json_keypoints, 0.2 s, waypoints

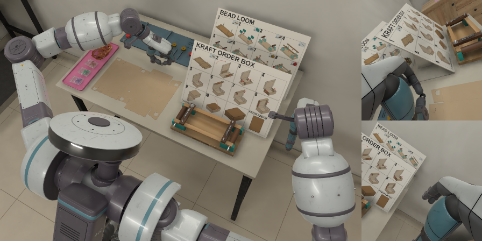R 546 -479 1127, 0 1 -100, 100 0 0, 119, tips 21 -14 152, 30 130 154, 6 130 155. L 744 153 926, 1 0 -100, -35 94 0, 1, tips 24 -42 134, 27 -70 136, 9 -55 83. Base. Camera -93 -442 2068, 45 28 -85, 47 -88 -5
{"right": {"points": [545.9, -479.7, 1246.8, 476.2, -478.7, 1126.9, 615.2, -478.8, 1126.7], "thumb": [21.3, -13.6, 151.9], "index": [29.9, 129.6, 153.6], "middle": [5.7, 130.3, 154.5]}, "left": {"points": [742.5, 152.6, 1046.1, 740.5, 162.6, 926.1, 747.8, 143.4, 926.1], "thumb": [23.8, -41.7, 133.6], "index": [27.0, -70.5, 135.7], "middle": [8.6, -54.6, 83.3]}, "base": [0.0, 0.0, 0.000]}

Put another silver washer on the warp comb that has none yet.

{"right": {"points": [545.7, -479.2, 1246.7, 476.0, -478.4, 1126.8, 615.0, -478.4, 1126.7], "thumb": [21.2, -13.5, 151.9], "index": [30.0, 129.5, 153.6]}, "left": {"points": [688.0, 120.9, 1048.7, 684.9, 130.6, 928.7, 692.1, 111.9, 928.7], "thumb": [24.1, -44.7, 132.3], "index": [27.1, -67.6, 134.3], "middle": [8.6, -53.8, 83.8]}}
